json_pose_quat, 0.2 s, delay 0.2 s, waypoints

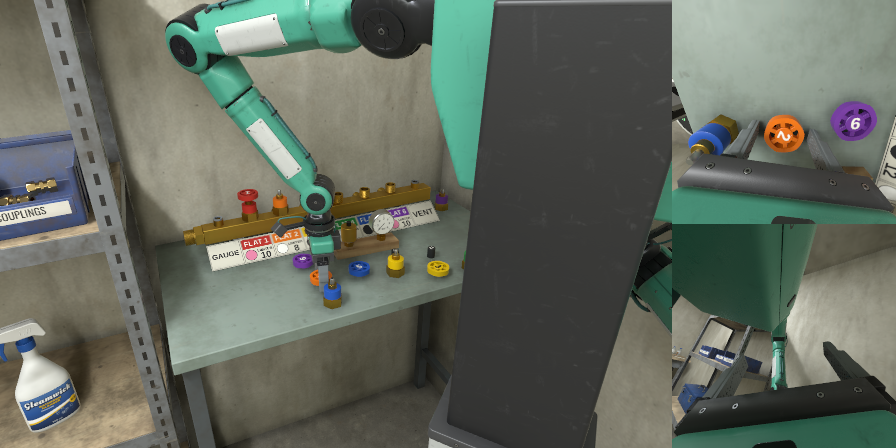R 158 25 331, -13 79 60, 90 -16 41, 110. L 191 472 15, 0 0 -100, 78 62 0, 70. Base. Camera -581 -16 609, 77 45 -45, 49 -87 -2
{"right": {"position": [0.158, 0.025, 0.331], "rotation": [0.503, -0.190, -0.406, -0.739], "gripper": 0.110}, "left": {"position": [0.191, 0.472, 0.015], "rotation": [0.000, -0.435, -0.901, 0.000], "gripper": 0.070}, "base": [0.000, 0.000, 0.000]}

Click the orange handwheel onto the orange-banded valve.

{"right": {"position": [0.157, 0.025, 0.331], "rotation": [0.504, -0.190, -0.409, -0.737]}, "left": {"gripper": 0.033}}
